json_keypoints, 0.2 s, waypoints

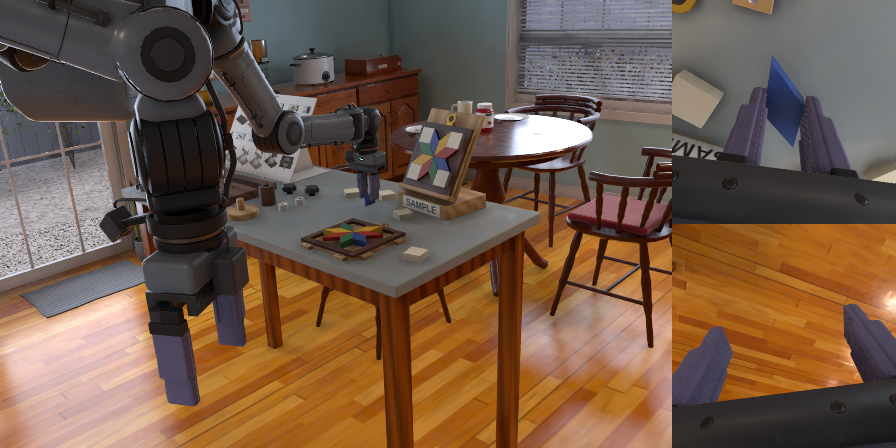R 356 -448 280, 0 0 -100, 0 100 0, 94. L 218 763 63, 0 1 -100, -90 44 0, 30. Base. Camera 646 -936 607, -28 90 -34, 96 28 -7
{"right": {"points": [356.2, -447.8, 399.6, 356.1, -504.8, 279.7, 356.2, -390.8, 279.6]}, "left": {"points": [217.7, 761.4, 183.0, 195.7, 773.6, 63.0, 240.5, 751.5, 62.9]}, "base": [0.0, 0.0, 0.000]}

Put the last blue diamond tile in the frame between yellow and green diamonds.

{"right": {"points": [356.2, -448.2, 399.9, 356.1, -505.2, 279.9, 356.2, -391.2, 279.9]}, "left": {"points": [220.3, 712.6, 189.0, 211.6, 717.3, 69.0, 229.3, 708.0, 69.0]}, "base": [0.1, 0.0, 0.000]}
